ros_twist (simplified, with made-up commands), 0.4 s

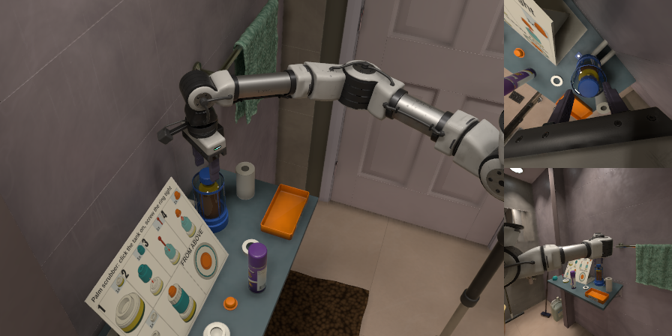R 868 50 197, -1 0 -100, 82 -57 -1, 54. Camera 514 788 1037, 22 -66 -72, -95 -31 0

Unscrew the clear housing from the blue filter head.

twist: {linear: {x: 0.000, y: -0.002, z: -0.046}, angular: {x: 0.00, y: 0.00, z: 0.00}}
gripper: {position: 0.054}
